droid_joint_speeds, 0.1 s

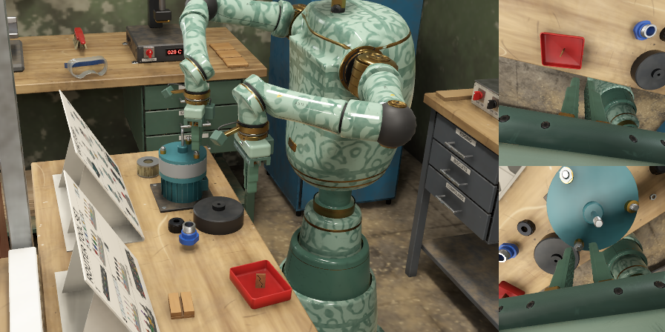R joints 108 6 -112 91 128 -83 129, 428 18 180, 0 0 -100, -41 -91 0, 23. L joints 102 77 -93 114 132 -115 78, 393 386 241, 0 0 -100, 3 -100 0, 10. Torso joints 398. Base. Camera 822 1706 979, -27 -85 -45, -96 29 4

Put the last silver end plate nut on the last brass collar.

[0.05, 0.60, 0.07, 0.70, -0.19, -0.08, -0.61, 0.79, 0.00, 0.00, 0.00, 0.01, 0.00, 0.00, 0.01, 0.91, 0.000, 0.000, 0.000, 0.00]
